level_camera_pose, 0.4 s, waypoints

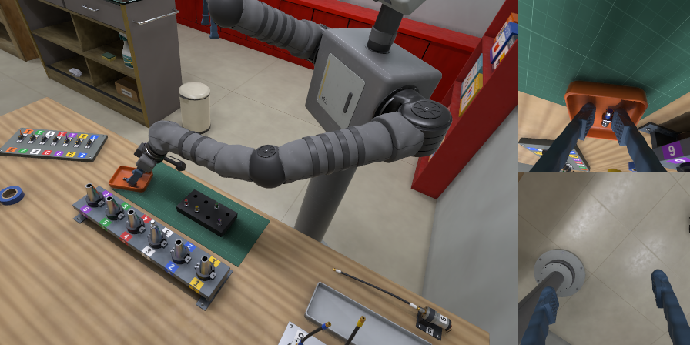R -146 409 1166, 0 100 0, -35 0 93, 124. L -340 734 670, -54 84 10, -18 0 -98, 23. Camera 762, 7 71 71, 99 -10 0
R464602542500600500465500593124 L415684417446584510482500402023

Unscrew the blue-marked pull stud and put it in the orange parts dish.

L415665417446584510482500402049
